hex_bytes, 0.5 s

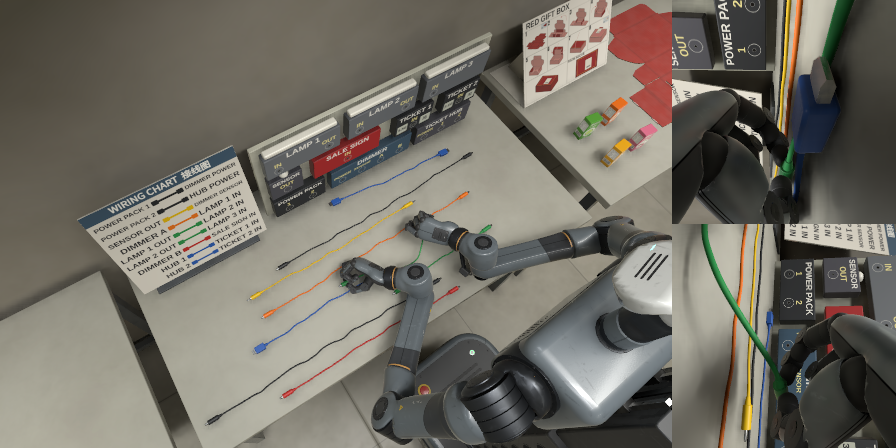R 246 1221 593, -13 62 78, -97 -23 2, 0, tips 17 41 108, 25 63 109, 6 45 63, -14 43 56. L 24 1272 417, -71 62 -34, 57 22 -79, 0, tips 16 -35 107, 25 -57 109, 6 -44 68, -13 -40 60. Base. Camera 1279, 0 90 43, 100 0 0

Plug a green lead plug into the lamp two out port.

4E180677D77782878CFEA80080080080080080080080080080080080074774949C9D9892974FF68067CB7F07FF8327F08007F27D47FE7E77D1800800800
